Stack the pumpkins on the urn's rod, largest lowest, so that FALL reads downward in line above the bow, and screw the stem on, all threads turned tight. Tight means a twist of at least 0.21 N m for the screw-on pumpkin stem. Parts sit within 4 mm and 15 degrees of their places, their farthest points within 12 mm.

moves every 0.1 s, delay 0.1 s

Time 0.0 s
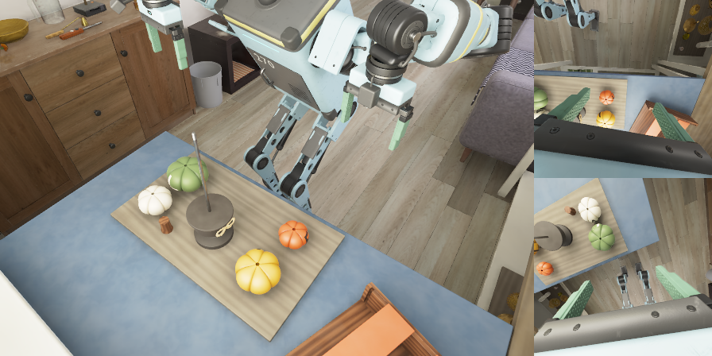C547 R439605449501600500434501575110e419571520 L550615387500600501567501426110e613580427

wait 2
L498501499499501501500
L496502497498503502500
L493503496497505503500
L491503494496507504500e501505498
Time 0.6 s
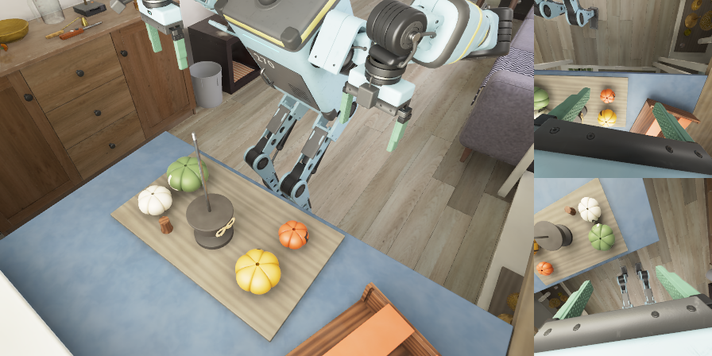C547 R439605449501600500434501575110e419571520 L549615386498600499565501424110e613581426

L488504492495508506500e501505498
L484505491494510507500e502508497
L481504490492513508500e502511495
L478503489490515509500e502513494
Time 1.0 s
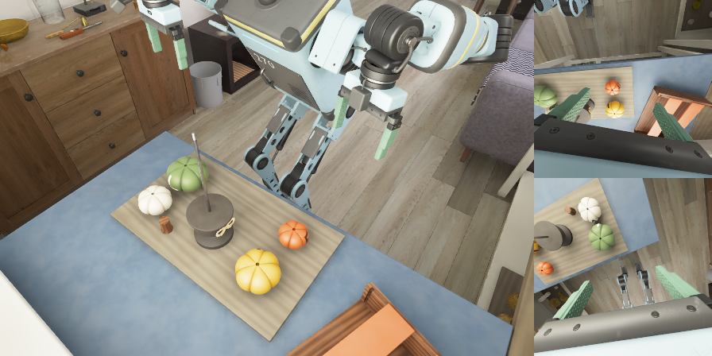C547 R439605449501600500434501575110e419571520 L543617383488599492554499416110e614583425

L474502488488516511500e502515494
L470500488486518511500e501515493
L467497489484520512500e500517492
L464494490482521512500e500519491
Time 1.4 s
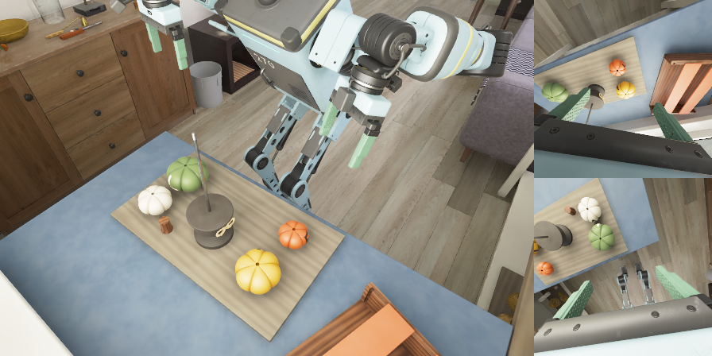C547 R439604449501600500434501575110e419571520 L531617378469593479532489406110e614589422

L461490491480522513500e498519490
L458485493477523513500e497518490
L457479495474524514500
L456474499471524514500
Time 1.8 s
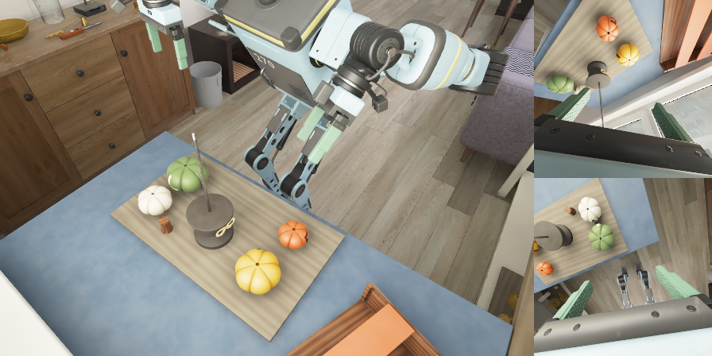C547 R439605449501600500434501575110e419571520 L512611374440572465501458409110e613600417

L457468502468523514500
L459463505464522514500
L462458508461521515500
L466454512459519515500
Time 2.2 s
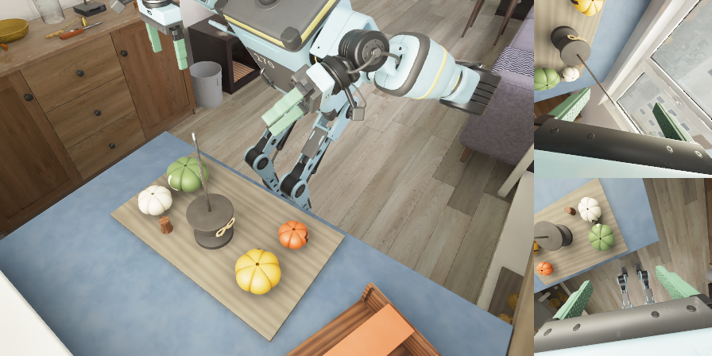C547 R439605449501600500434501575110e419571520 L495596376416537460489417445110e610607412

L471451514457516515500
L477450517456513515500
L483450521454510516500
L488453524455508516500e490511492
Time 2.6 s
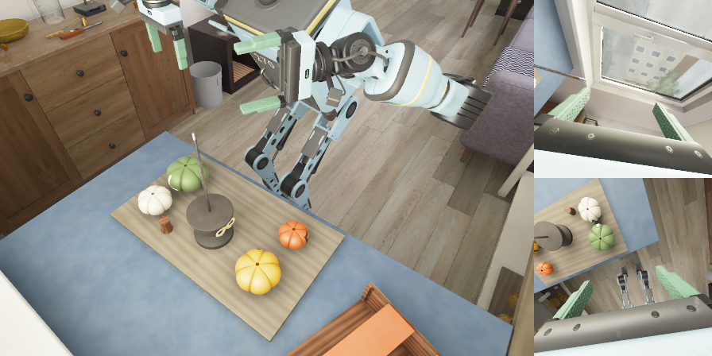C547 R439605449501600500434501575110e419571520 L484575383405493469505400508110e605613408

Re500499500 L492456528455508516500e489509492
L494461532457507516500e487509490
L496467538457508516500
L497473543458509516500
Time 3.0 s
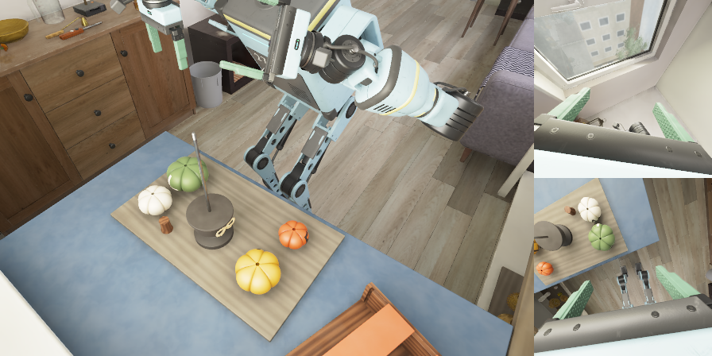C547 R439605449501600500434501575110e419570521 L482558397409459496530430565110e600616404

L498480548458510517500
L498489553459511516500
L497499555459512515500
L497508556459513513500
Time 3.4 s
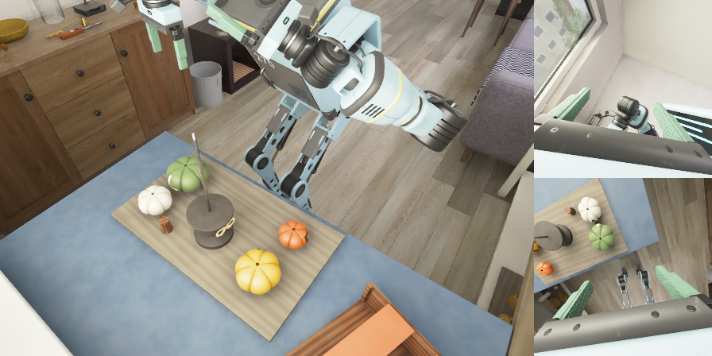C547 R439605449501600500434501575110e419570521 L481552416421449534550480584110e593619400

L496517554460513512500
L496525552460514510500e469494489
L496533548460514509500e469489491
L496539541460514507500e472485493
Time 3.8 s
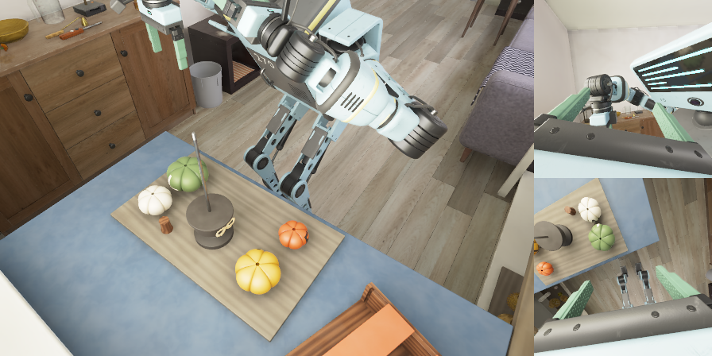C547 R439605449501600500434501575110e419571520 L479562441442474577565543563110e576617394

L495544534460514505500e471485494
L494547526461513504500e470482496
L494548517462513502500e472481497
L496547509463512501500e475479500
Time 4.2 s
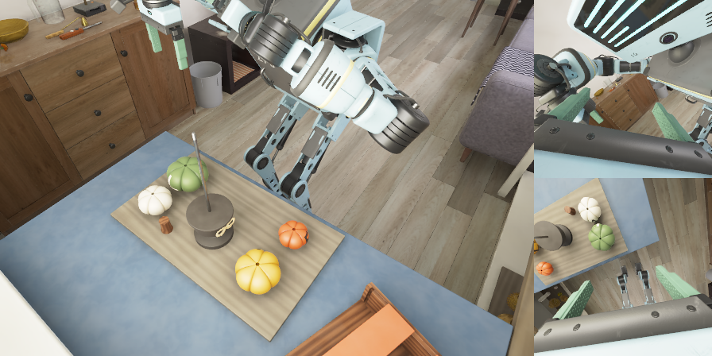C547 R439604449500600500434501575110e419570521 L477579452458515590569570521110e567612392

L496545500464511499500e475479501
L497540493465511498500e476479502
L497537487467509497500e480480503
L497532483468508496500e483479504
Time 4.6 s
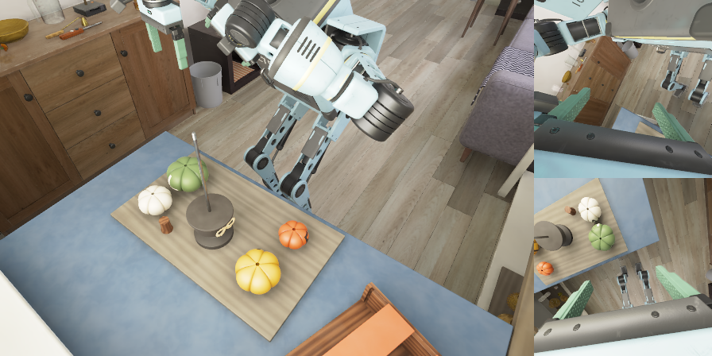C547 R439604449501600500434501575110e419570520 L475600451474564573569565467110e555602392

L498525479470507495500e483479505
L499519477472506494500e484479506
L500514476474505494500e486482506
L501510476476504495500e487482507
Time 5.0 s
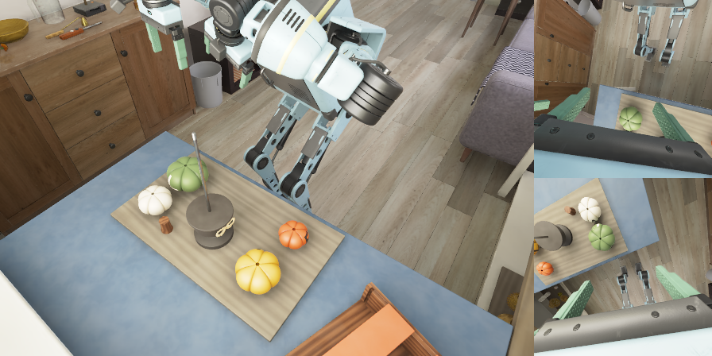C547 R439605449501600500434501575110e419571520 L474609441487590542568539438110e548593395

L501506477479503495500e489483507
L501502479482503495500e492485506
L501500482484502495500
L502499484486501496500
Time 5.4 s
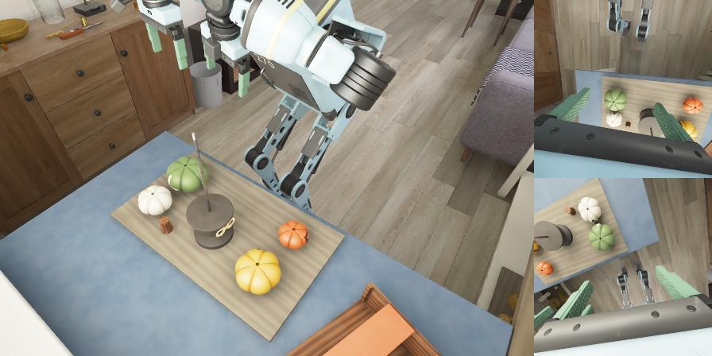C547 R439604449501600500434501575110e419570520 L475611432495599515567515427110e544587397

L502498487488500496500
L502498490491500497500
L501498493494500498500
L500498495496500499500
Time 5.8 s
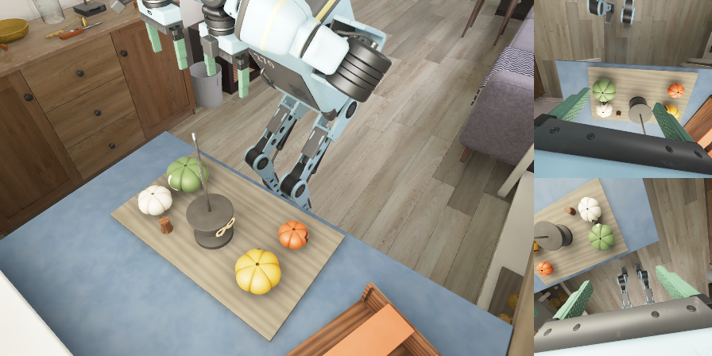C547 R439605449501600500434501575110e419570520 L476610428500600502567502426110e542584398

hold
hold
R498504503 L498507501500502501500
R494508506 L496515501499503503500
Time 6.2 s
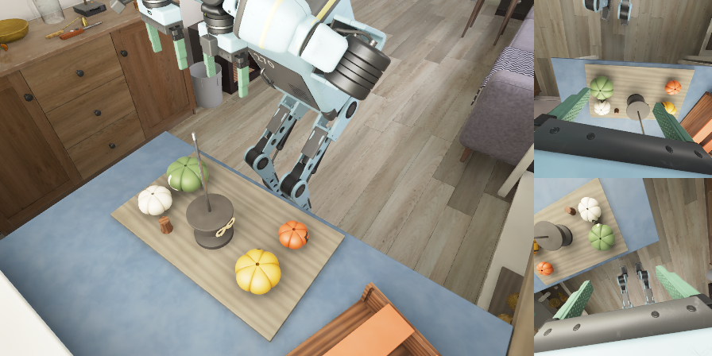C547 R439605449501600500434501575110e419570520 L475610427500600500567500426110e542584399

R489516512 L491528500498505505500
R484523517 L487539500497507507500e504517493
R480530522 L485548501496509508500e505521492
R478532525 L484551501495510509500e503525492
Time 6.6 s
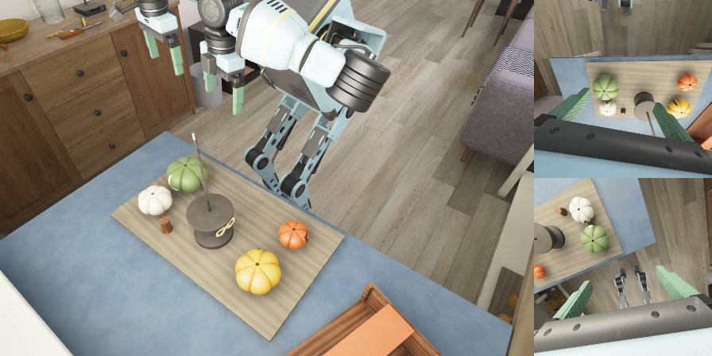C547 R434613454500600500434501575110e413573526 L471623427491600497560503420110e542589396

R479531523 L483553501495510509500e500527493
R482527520 L483553501495510509500e500526494
R488519514 L483553501494510509500
R493511508 L484553501494510509500
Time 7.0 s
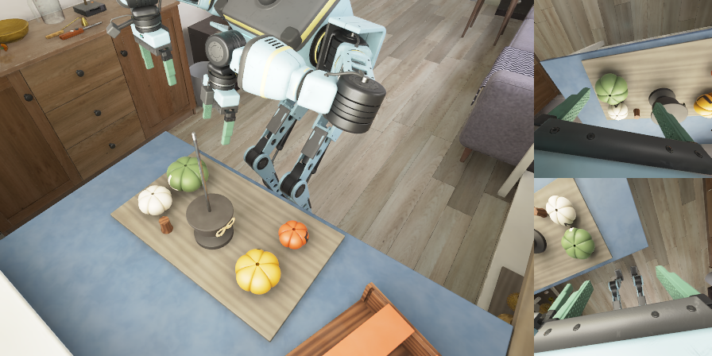C547 R425626464501600500434501575110e401580538 L463649428476597491546503411110e543603393

R497505504 L485549500494509509500
L487543500494507508500
L491531500496505505500
L494519501498504503500
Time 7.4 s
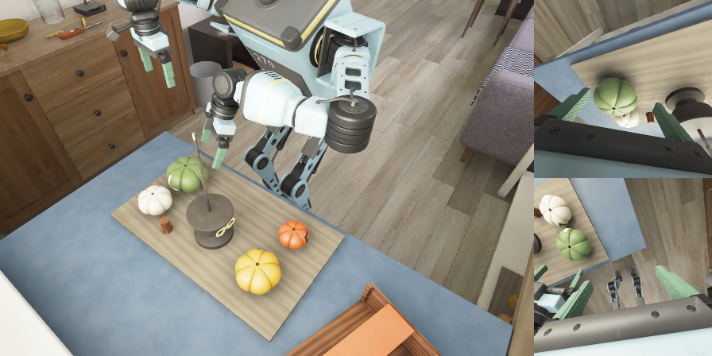C547 R424627465501600500434501575110e401581539 L458667428464593487535500407110e542613392

L497508500499502502500
L499503500
hold
hold
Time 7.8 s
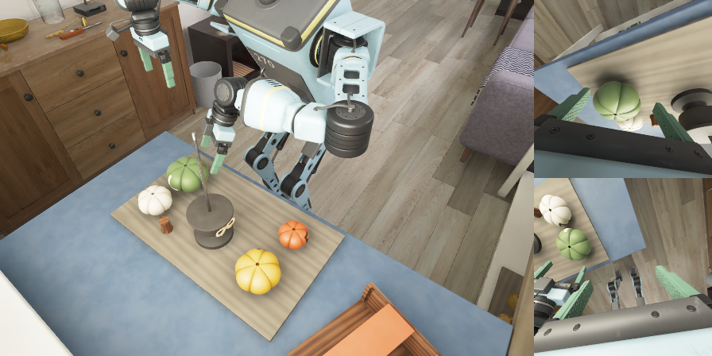C547 R424627465501600500434501575110e401581539 L457669428463592487534500406110e542615392

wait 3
L497506499e498499500
L493513499
L488522498
L484528497500499500500
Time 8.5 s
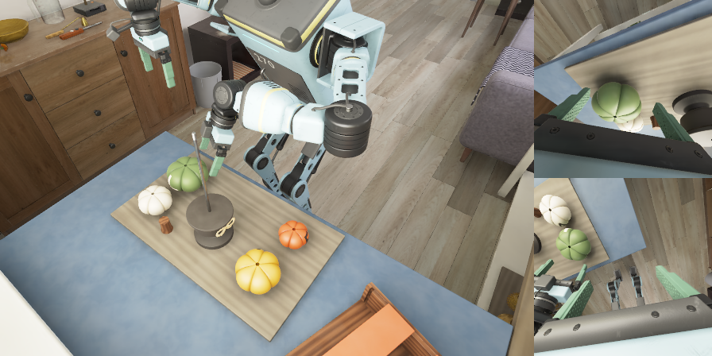C547 R424627465501600500434501575110e401581539 L455673428462592487534500406110e539617392

L485527497
L487520498500500501500
L491512497
L494508497
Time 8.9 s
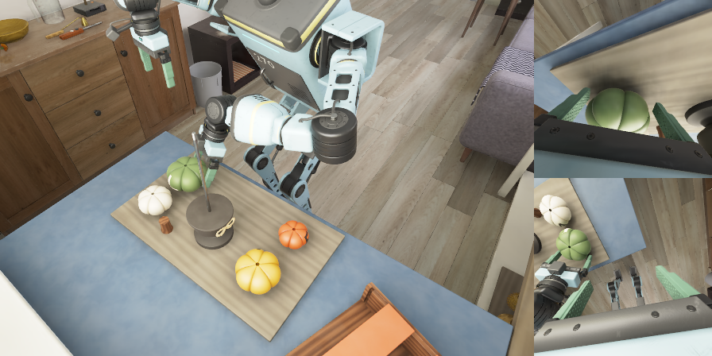C547 R424627465501600500434501575110e401581539 L449683427462592486535500406110e535622394

L496504499
hold
hold
hold
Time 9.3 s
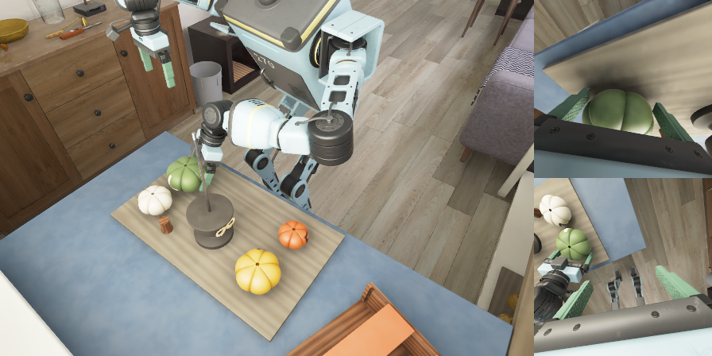C547 R424627465501600500434501575110e401581539 L447685426462592487535501406110e534623394

L501500500500500500491
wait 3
L500500500500500500491
hold
hold
L500494499500498500500
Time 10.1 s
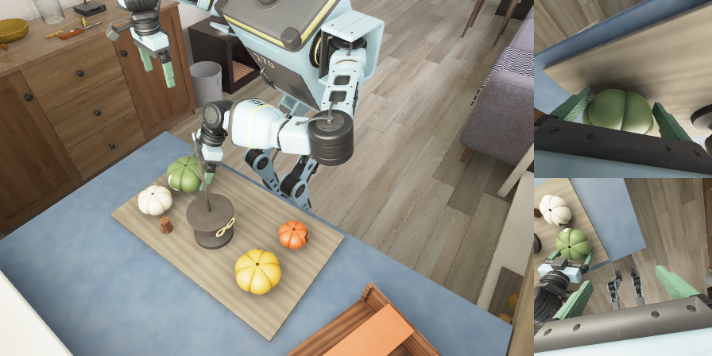C547 R424627465501600500434501575110e401581539 L447685426462592487535501406107e534623394

L500486499500496500500
L499473499500493500500
L500461499501489500500
L500452498501485500500e495474501
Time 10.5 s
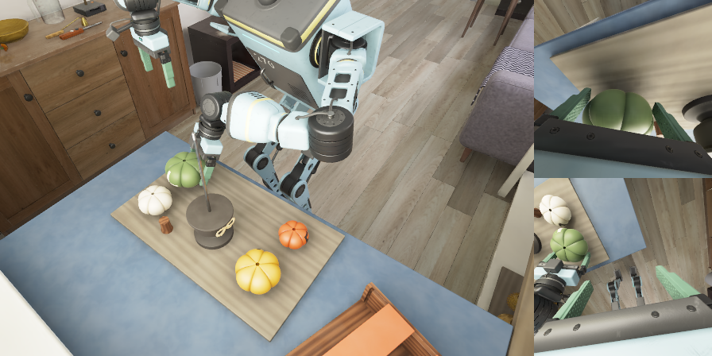C547 R424627465501600500434501575110e401581539 L447677426464592484542501409107e533620394

L500449497501483499500e492470503
L500451496501482499500
L500453495502482499500
L500455494502482499500
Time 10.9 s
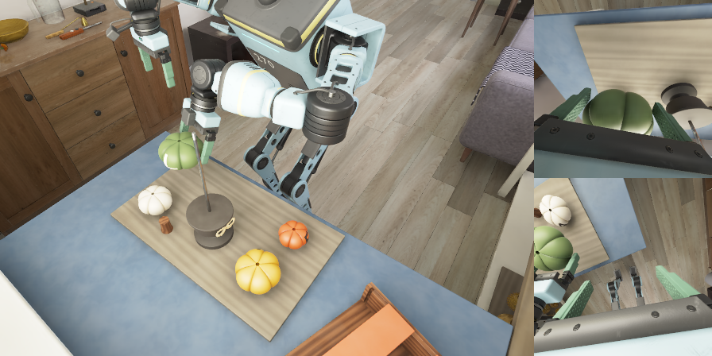C547 R424627465501600500434501575110e401581539 L448654424471593477566502425107e529606396

L501457494501482499500
L501458494500482499500
L500457494500482499500
L500456494500482500500e491473511
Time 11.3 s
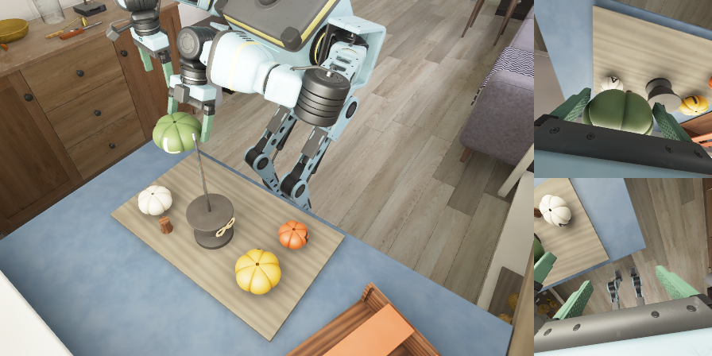C547 R424627465501600500434501575110e401581539 L448638421479594472582501443107e526599398

L500457494500482500500e494468513
L500457494499481500500e496463516
L500457494498482501500e494467517
L501456493498482501500
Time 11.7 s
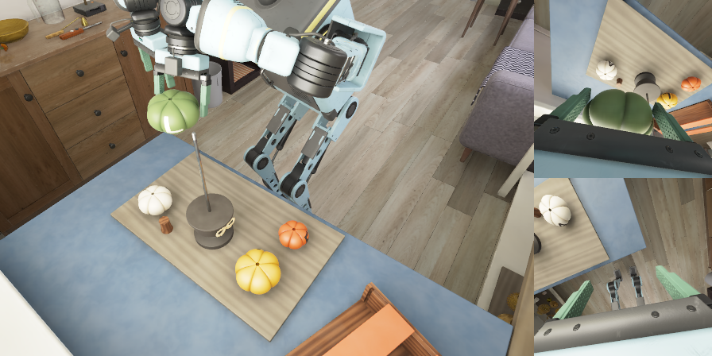C547 R424627465501600500434501575110e401581539 L448617419489593466595500470107e523582405

L502458492498482501500
L504464487497482501500
L506470480498482501500
L510478472498482501500e506483508
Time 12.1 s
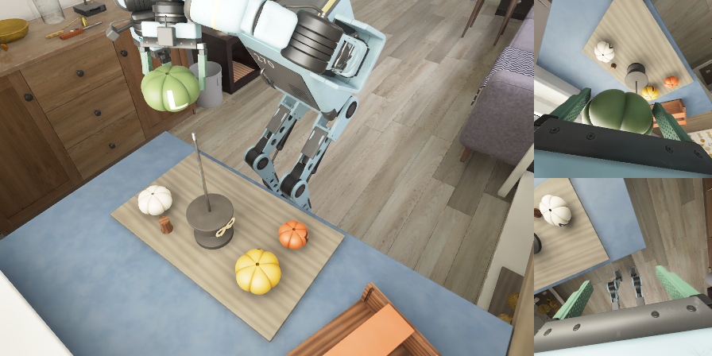C547 R424627465501600500434501575110e401581539 L449602413498592462600501497107e520575411

L514485465499482500500e511486504
R500500500 L516493461499484500500e511495498
L516499459499486500500e510502494
L516503460499487500500
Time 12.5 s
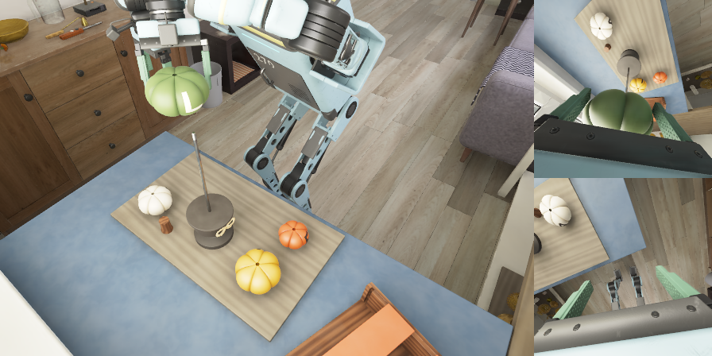C547 R424627465501600500434501575110e401581539 L455598399507592462598500518107e524571411

L515503465499488500500
L511503474499491500500
L506501484499495500500
L503500493
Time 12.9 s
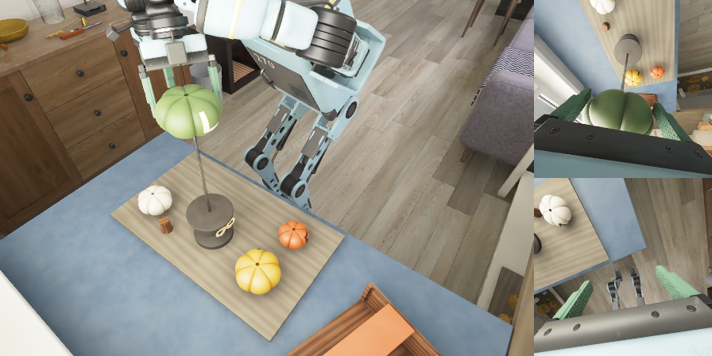C547 R424627465501600500434501575110e401581539 L460600385513592462594501534107e527574408

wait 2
L500499500
hold
L500499500500499500500
hold
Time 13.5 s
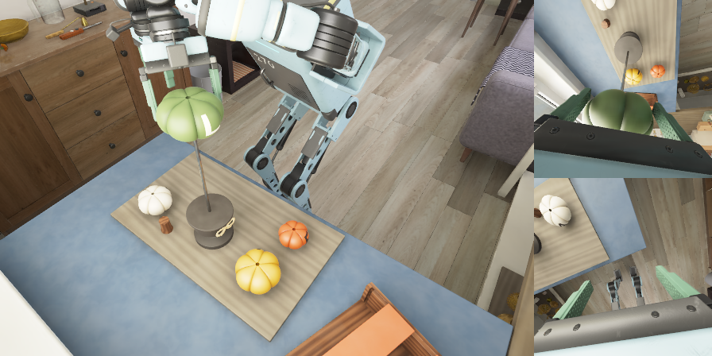C547 R424627465501600500434501575110e401581539 L461600384513592462594501534107e527574408

hold
L499503500499501498500
L498505500499501497500
L498508500
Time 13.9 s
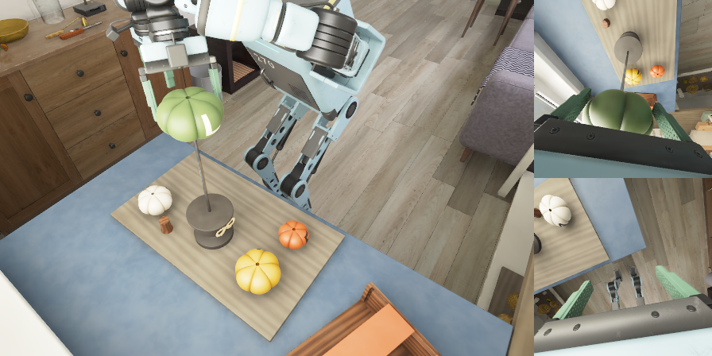C547 R424627465501600500434501575110e401581539 L461600384514592462594500534107e527574408

L499511500500500499500
L500519500
L500527500
L500537500
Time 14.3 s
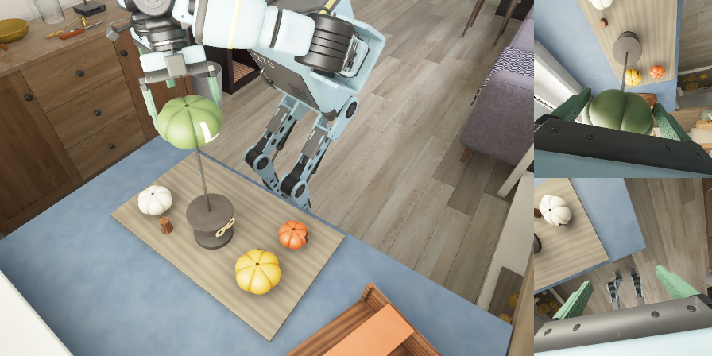C547 R424627465501600500434501575110e401581539 L460605385516591462594498534107e526576407

L500546500
L500550500
L500550500e504519490
L500550500
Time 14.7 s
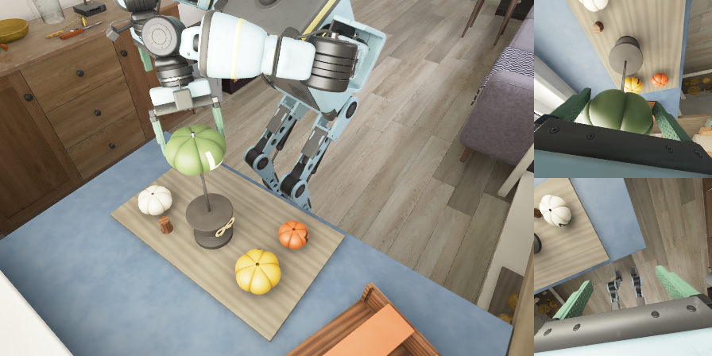C547 R424627465501600500434501575110e401581539 L460624385516591462594498534107e529585402

L500549500
L500550500
L500549500
L500542500
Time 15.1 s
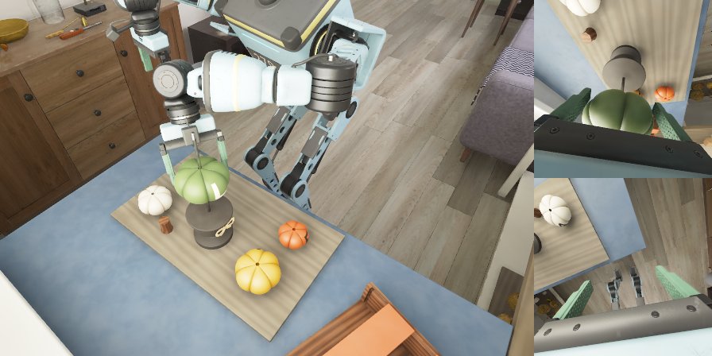C547 R424627465501600500434501575110e401581539 L460648385516591462594498534107e529596398

L500533500
L500523500
L500513500
L500505500
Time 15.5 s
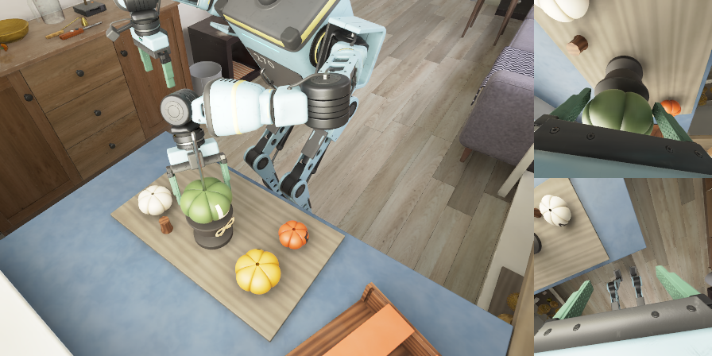C547 R424627465501600500434501575110e401581539 L460662385516591462594498534107e529601397

hold
hold
L500500500500500500510
hold
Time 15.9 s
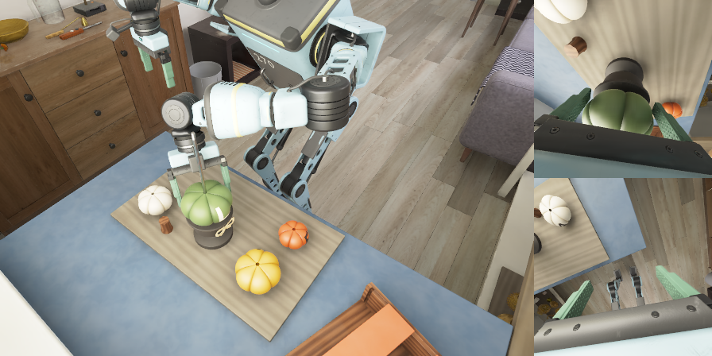C547 R424627465501600500434501575110e401581539 L460662385515591462594498534110e529602397

hold
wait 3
R499500506 L498498506
R497500514 L495496513
R495500528 L491491525e489491506
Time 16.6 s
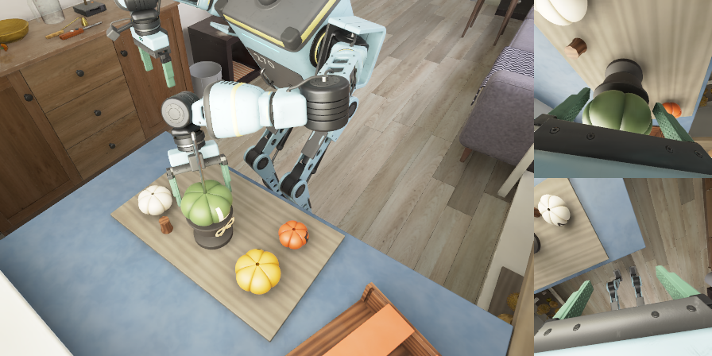C547 R424627468501600500433501575110e400581541 L460662387515591462594498534110e528601397

R493500540 L491487536
R492499549 L503484541
R491500553500500500500e491503551 L520484539
R491500554 L537486529
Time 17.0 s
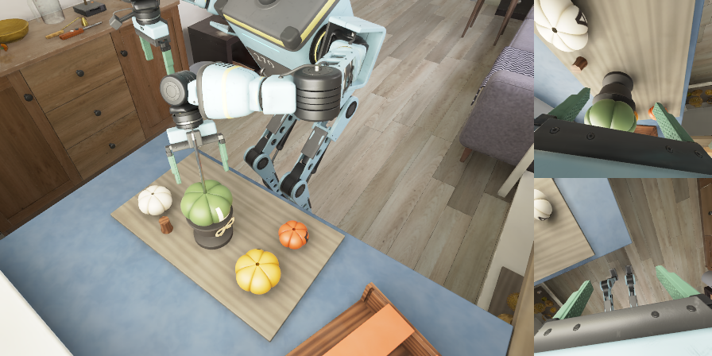C547 R420627487501600499434501575110e394583560 L461655403515591462594499534110e526596399

R492499554 L548489522
R491499554 L553490518e540492491
R491500553 L553491517e540493493
R491500551 L554491517501500499500e541494495
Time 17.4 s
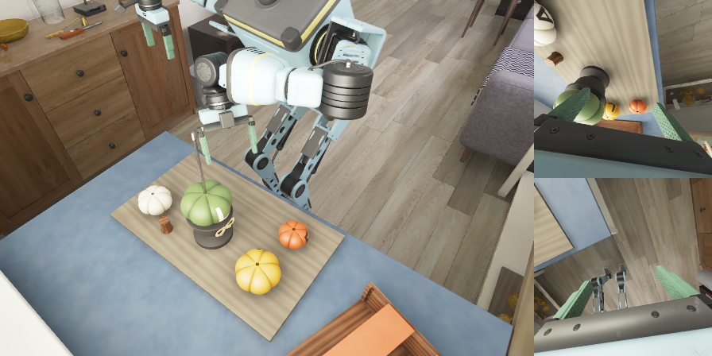C547 R416627510501600499434501575110e393588583 L482650411515591461594499534110e542593395

R492500545 L554491516
R495500532 L550491515
R497500519 L545492514
R498500508 L533494510
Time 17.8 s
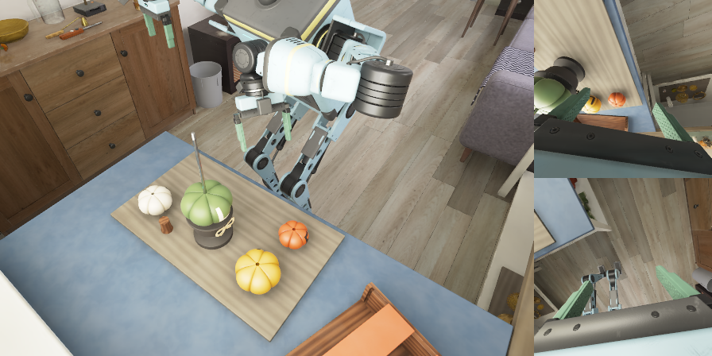C547 R414627525501600499433501575110e396594598 L503646418515591461594499533110e558593394

R499500503 L520497506
L509499502
hold
L501500500
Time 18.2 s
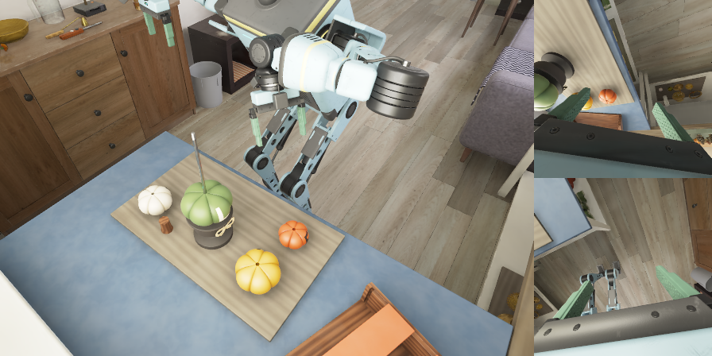C547 R413627526501600499433501575110e396594598 L508645420515591462594498534110e562593394

hold
L500499500
R500495500500500501500e496503496 L500495500e498506498
R500487500e493506491 L500487500e496510495
R500480499e491505488 L500480500e496505496
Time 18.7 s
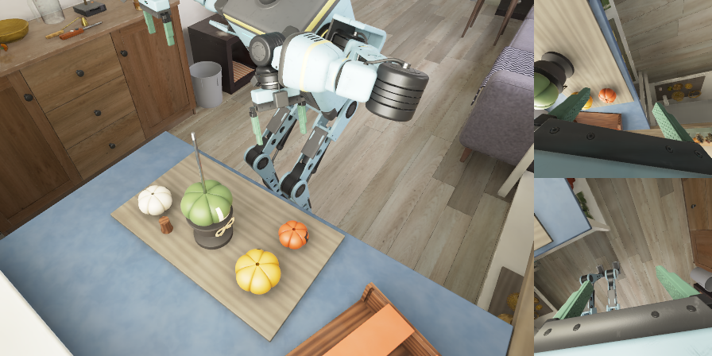C547 R413624526500600499433500574110e394595596 L509642420515591462594498534110e562595394

R500475500e492502487 L500475500e498490500
R500473500e494498487 L500473500499500501500e501481502
R500477500e496495490 L500476500e501480502
R500479500e499490495 L500479500500500500500e501480502
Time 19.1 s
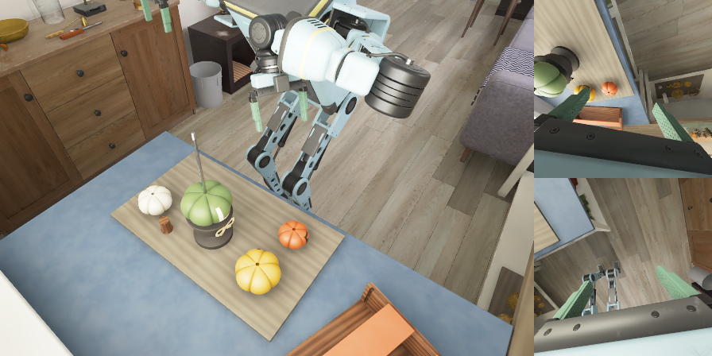C547 R413613526500600499433501574110e392594591 L509632420515591461594499534110e562589394

R500481500e501485499 L500482500e501480502
R500480500e502481501 L500481500e502480502
R500482500e503482501 L500482500e501482502
R500486500e502486501 L500486500e501485501
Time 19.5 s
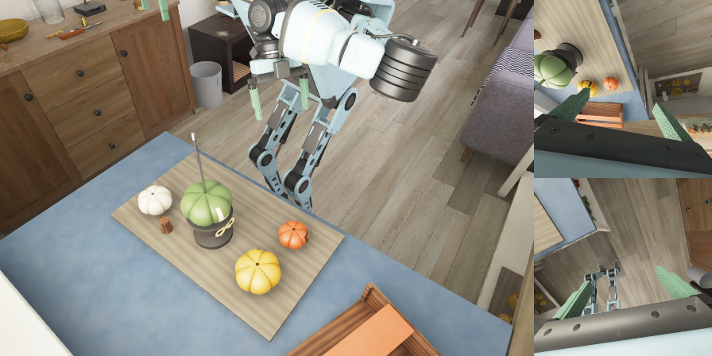C547 R413606526500600499433501574110e393589591 L508624420515591461594499534110e562583395

Re502490503 L500494500501500499500e501489501
R499499499
hold
R500501500
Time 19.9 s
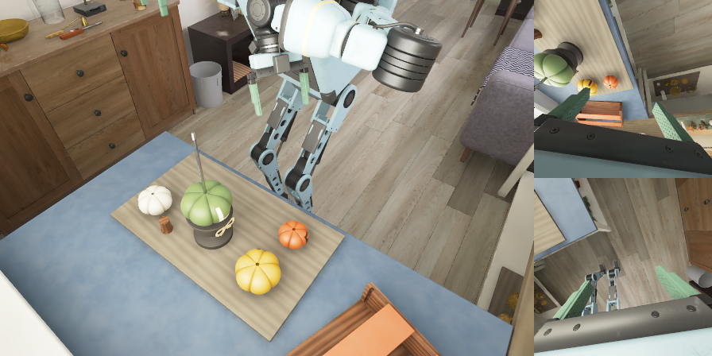C547 R413604525500600500433500574110e393584591 L508622420516591462594497534110e562578395

hold
hold
B500501499
B501504497
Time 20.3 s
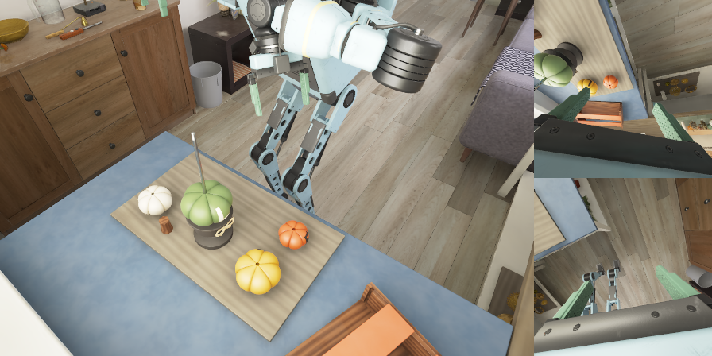C547 R413604526500600500433500574110e393584591 L508622420516591462594498534110e562578395

B502508495
B502513492
B503517489
B504521486
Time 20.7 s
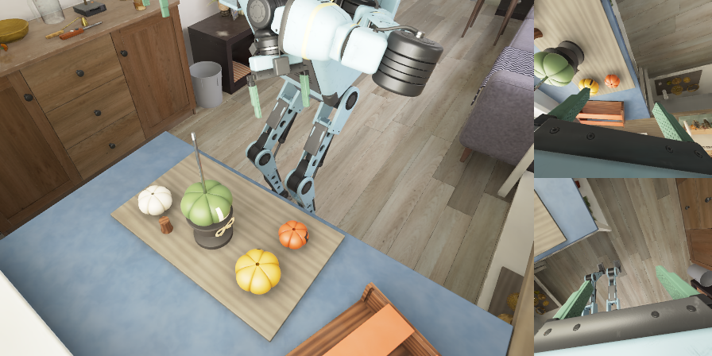C547 R416604524500600500435500576110e397584590 L508622416515591462595498532110e562578390

L500500499 B504524484
B505528482
B506531480
B506533478
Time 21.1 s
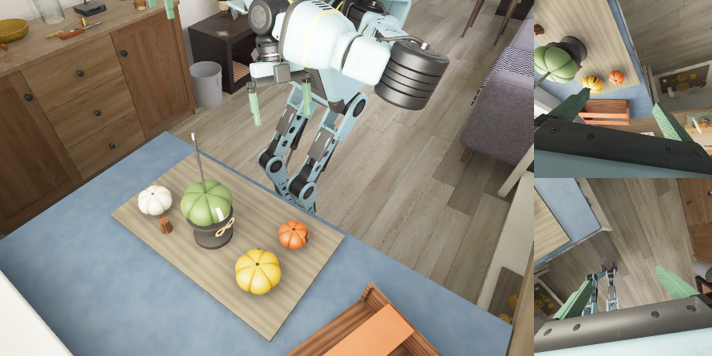C547 R421604520500600499439501579110e407584587 L508622407513591461596498526110e560578378

B506534477
B507536476
B507538475
B507539474
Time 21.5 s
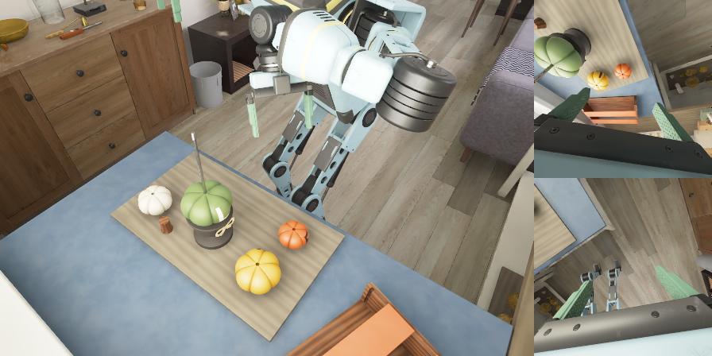C547 R429604514500600499445500583110e419584582 L507622395510591460598498520110e557578363

B508539474
B508538475
B507537475
B506535476
